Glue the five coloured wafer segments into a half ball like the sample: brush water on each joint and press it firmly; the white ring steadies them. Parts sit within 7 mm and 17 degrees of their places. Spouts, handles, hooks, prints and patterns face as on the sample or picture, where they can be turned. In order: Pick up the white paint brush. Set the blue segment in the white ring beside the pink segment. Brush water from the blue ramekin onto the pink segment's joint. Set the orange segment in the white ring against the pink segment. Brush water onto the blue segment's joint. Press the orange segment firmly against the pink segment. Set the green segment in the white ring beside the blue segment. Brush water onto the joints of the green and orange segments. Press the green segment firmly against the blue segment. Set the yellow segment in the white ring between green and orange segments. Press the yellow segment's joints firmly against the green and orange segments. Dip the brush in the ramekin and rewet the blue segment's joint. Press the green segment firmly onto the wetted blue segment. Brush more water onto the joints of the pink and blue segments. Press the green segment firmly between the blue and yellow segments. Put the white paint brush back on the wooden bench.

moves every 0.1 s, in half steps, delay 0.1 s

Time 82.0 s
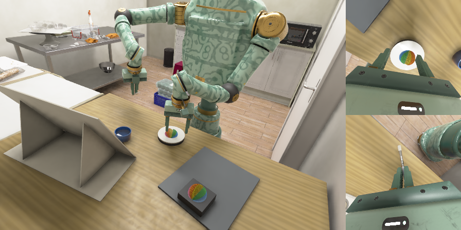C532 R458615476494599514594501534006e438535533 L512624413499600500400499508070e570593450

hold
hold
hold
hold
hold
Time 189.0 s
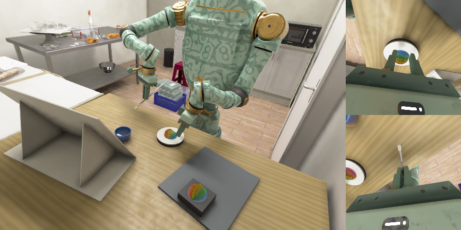C532 R474616467492599494442500582006e443554533 L517626414472595512460499408034e582599452

L510486495
L503494499
hold
hold
hold
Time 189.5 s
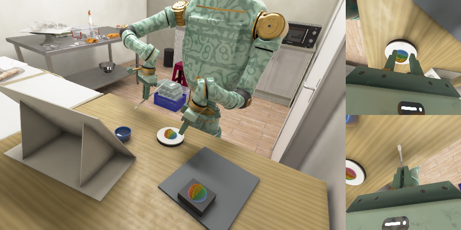C532 R474616467492599494442500582006e443554533 L518623414472595512460500409034e585599449

L513494499500500500536
L527488496
L549478494
L568470492502500501500e566502464
L578466491
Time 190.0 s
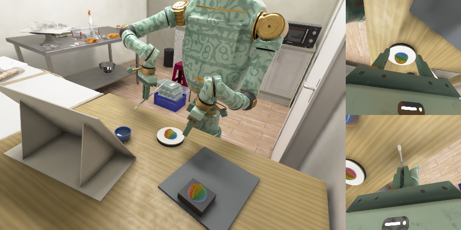C532 R474616467492599494442500582006e443554533 L528619412471595512460500408070e594599445

L575468492
L557474494
L538484496
L520492499
hold
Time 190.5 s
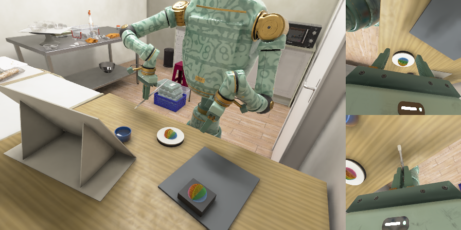C532 R474616467492599494442500582006e442554533 L541613411471595512460500409070e606599440

hold
hold
R498502499499510502500e499494494
R495506497498524506500e499488487
R490510493494542513500e499484476
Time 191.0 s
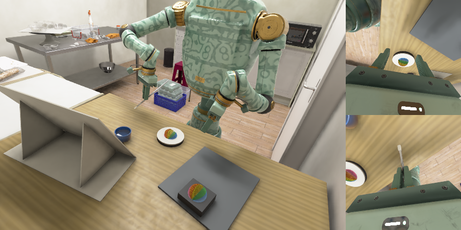C532 R473617467490599494447500585006e442553533 L541613411472595513459500409070e606598440

R485514490494558517500e500478464
R482518491494570520500e506472447
R481520492496574524500e510466433
R483520494500576526500e520466422
R483518494504576524500e527466418
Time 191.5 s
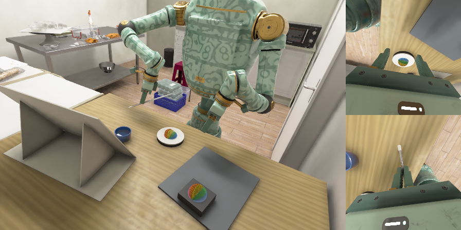C532 R469622464469595504509499600006e445546517 L541613411472595513459500409070e606598440

R483516496506576523500e535474420
R485518497509576523500e539498432
R487518498512576522500
R490518501514576519500
R493518500516574515500
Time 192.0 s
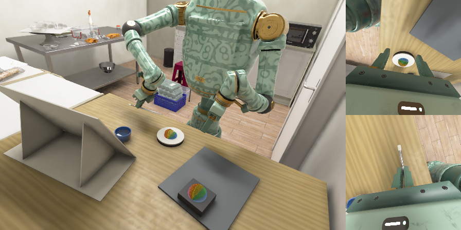C532 R464627463464585538572499570006e455546500 L541613411472595513459500409070e606598440

R496520499516568513500
R497524498513552509500
R497528498510536507500
R497526501505520503500
R499520502
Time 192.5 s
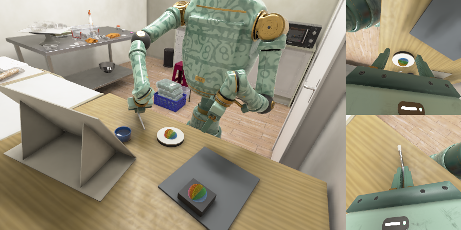C532 R464633463479578559594499534006e465553493 L541613411472595513459500409070e606598440

R499512502
R500508500500498500524
hold
hold
hold
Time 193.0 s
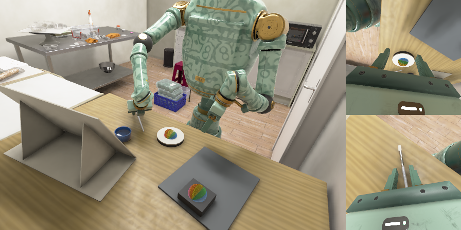C532 R464636463479578560594499533030e468556492 L541613411472595513459500409070e606598440

hold
hold
R500490500
R501478498
R504460493499502502500
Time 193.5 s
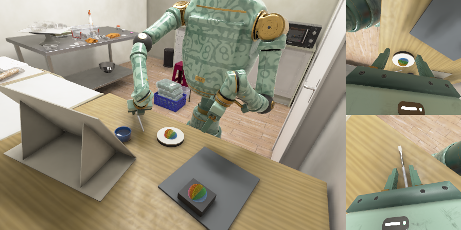C532 R464634463479578559594500534030e467555492 L541613411472595513459500409070e606598440

R507444486
R509434475500500500500
R511432469
R510444473
R506462483
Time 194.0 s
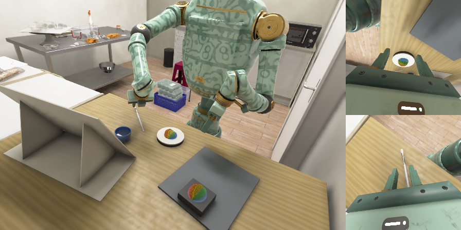C532 R466619457479578559594500533030e465546490 L541613411472595513459500409070e606598440

R503480492
hold
hold
hold
hold
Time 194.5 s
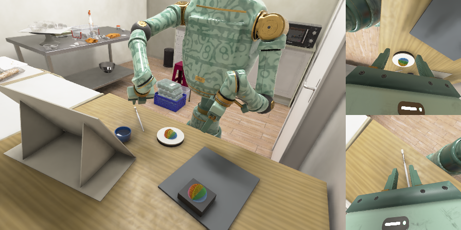C532 R466616455479578559594500533030e466542488 L541613411472595513459500409070e606598440

hold
hold
hold
hold
hold
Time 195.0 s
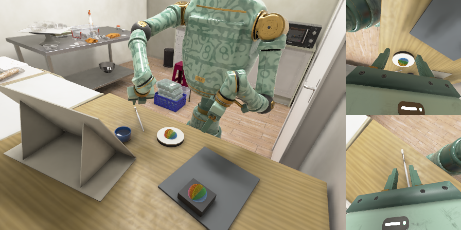C532 R466616455479578559594500533030e466542488 L541613411472595513459500409070e606598440

hold
hold
hold
hold
hold
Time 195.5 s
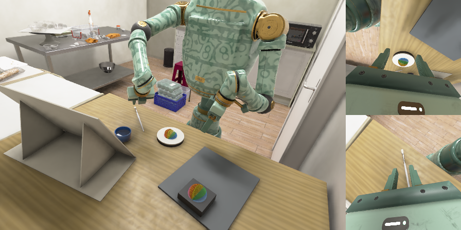C532 R466616455479578559594500533030e466542488 L541613411472595513459500409070e606598440

hold
hold
hold
hold
hold
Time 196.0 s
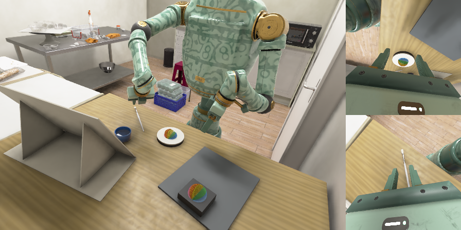C532 R466616455479578559594500533030e466542488 L541613411472595513459500409070e606598440

done
